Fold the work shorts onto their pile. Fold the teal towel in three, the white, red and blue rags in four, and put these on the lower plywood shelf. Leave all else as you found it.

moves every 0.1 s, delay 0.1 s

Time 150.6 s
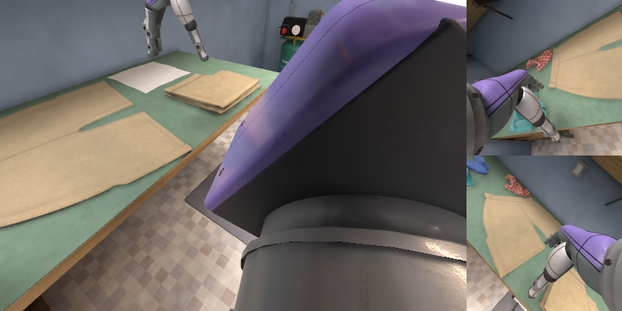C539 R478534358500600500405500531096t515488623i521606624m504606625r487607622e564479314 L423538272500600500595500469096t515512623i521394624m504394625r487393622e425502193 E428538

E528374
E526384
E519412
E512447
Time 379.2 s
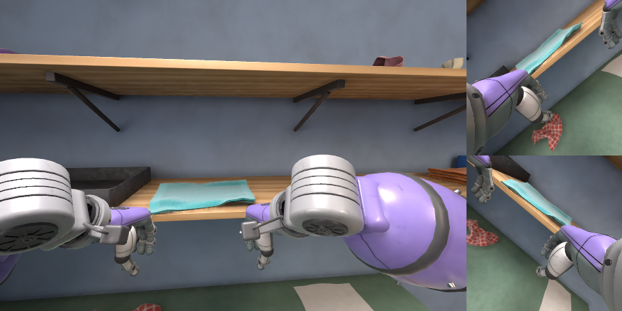C508 R516565336495598520472479594026t515526624i521567625m504567625r487567622e598551296 L461565333503598522488522403026t515474624i521432625m504432625r487432622e394561275 E495508

R508539500497490500500 L500540499497506501500i500501500e495521485
R509539502496489499500 L501539501497507501500
R510536505496489498500 L502535504496507501500m500501500
R512534508497489498500 L503533507496507501500t500499500
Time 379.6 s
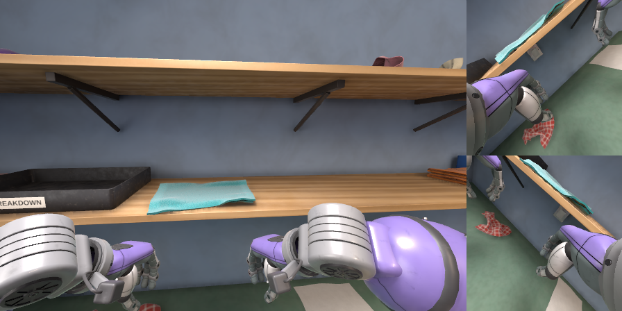C508 R520582336494599514457485589026t515526624i521567625m504567625r487567622e605559289 L461582333504599516478517404026t515474624i521433625m504432625r487432622e392569269 E495508

R512530511498490499500 L505530510497507501500
R512528512497491499500 L506528511497506500500
R511524513497492499500t500501500i500499500m500499500r500499500 L506524512498505500500r500501500
R512523513498492499500 L506523512498505501500
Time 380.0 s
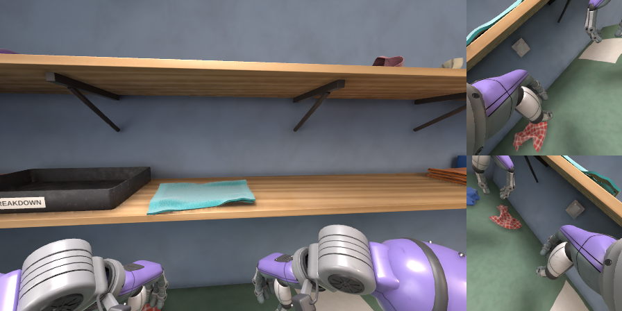C508 R524593340494599510446489583026t515526624i521567625m504567625r487567622e608562285 L463593336504599511470512405025t515473624i521433625m504433625r487432622e393572269 E495508

R510519512499493499500 L506520511498505501500
R506512508 L504512507
R502504503
R500500500500500500500
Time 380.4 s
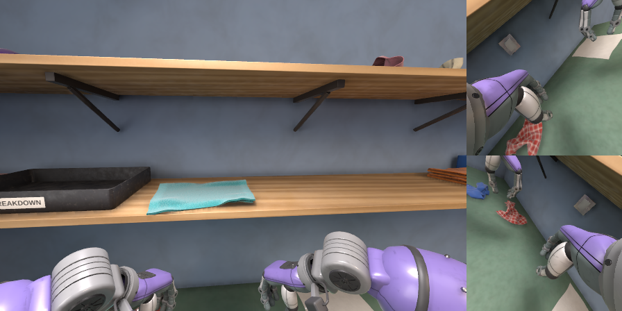C508 R528601345495600507438491578024t515527624i521566625m504566625r487567622e609564282 L465601341503600508463509407025t515473624i521433625m504433625r487433622e396576271 E495508

hold
hold
R500501500 L500501500
R500507500499500500500e499510502 L500507500499500500500e501508502
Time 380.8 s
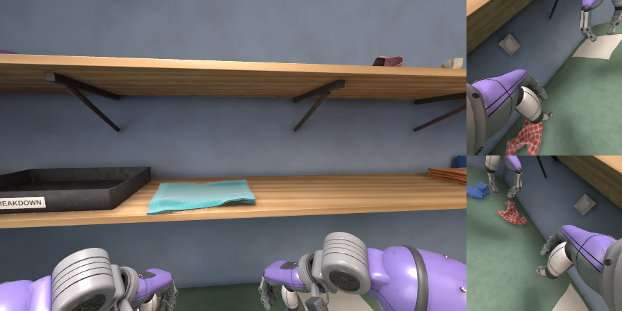C508 R529601345495600507438491578024t515527625i521566625m504566625r487567622e609564283 L465601341503600509464509407025t515473624i521433625m504433625r487433622e396576271 E495508

R500516499498500500500e499523504 L500516500498500500500e501520504
R500525499498500500500e500533507 L500525500498500500500e500532507
R500526500499500500500e501537508 L500526500499500500500e499536507
R500528500e501539506 L500528499e500538506
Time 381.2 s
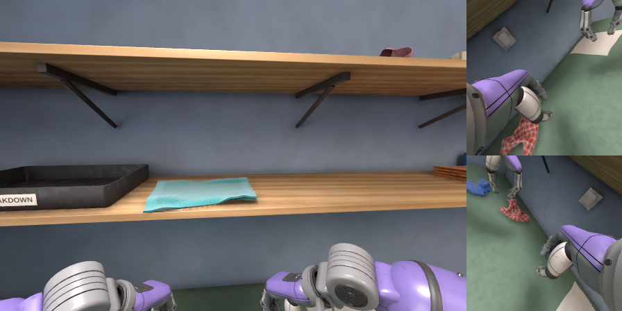C508 R529606337495600503438494578024t515527625i521566625m504566625r487567622e610570277 L466606333503600505464506407025t515473624i521433625m504433625r487433622e397581265 E495508

R500522500e501534505 L500522500e500534506
R500519500e501530505 L500520500e500531506
R500518500e500529505 L500518500e500529506
R500518500e500528505 L500517500501500500500e500528506
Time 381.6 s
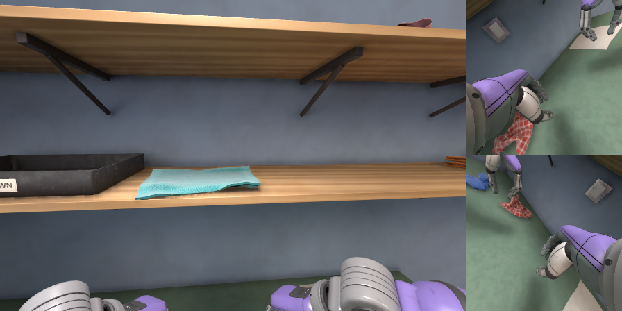C508 R530605330495600504438494578024t515527625i521566625m504566625r487567622e611572272 L466605326503600506464506407025t515473624i521433625m504433625r487433622e397583260 E495508

R500518500501500500500e500528505 L500517501e500528506
R500517500e500528504 L500517500e501528506
R500518500501500500500e499529504 L500518500e502528505
R500518500e498529504 L501519500501500500500e502528504
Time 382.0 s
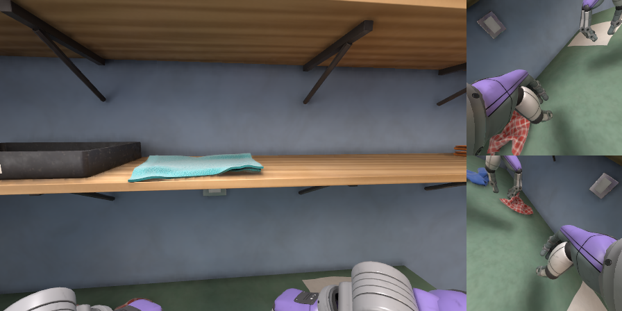C508 R530602325495600505438493578024t515527624i521566625m504566625r487567622e611573269 L466602321504600507464507407025t515473624i521433625m504433625r487433622e398585258 E495508

R500515501501500500500e498527504 L500515501e502526505
R499511500e497526505 L500511500e503525507
R499505500501500500500e497518504 L500504500501500500500e503516506
R500500501e498507501 Le502506502
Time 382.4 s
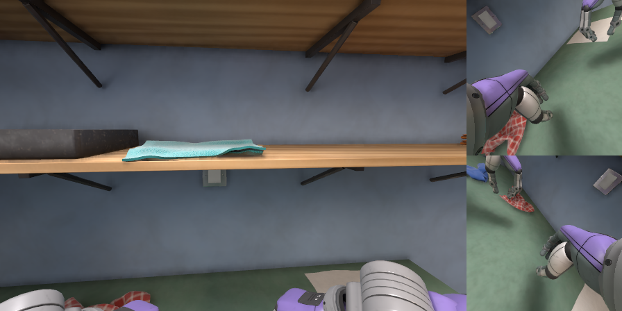C508 R530598322495600506438492578024t515527625i521566625m504566625r487567622e611576267 L467598318504600508464508407025t515473624i521433625m504433625r487433622e399587257 E495508

hold
hold
hold
hold
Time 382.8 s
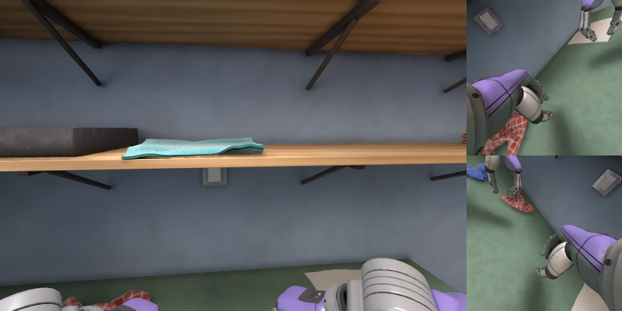C508 R530597322495600507438491578024t515527625i521566625m504566625r487567622e610577268 L467597318504600508464509407025t515473624i521433625m504433625r487433622e400588257 E495508

L500501500 B500498497
B500492490
B499485481
B499478473
B498473466
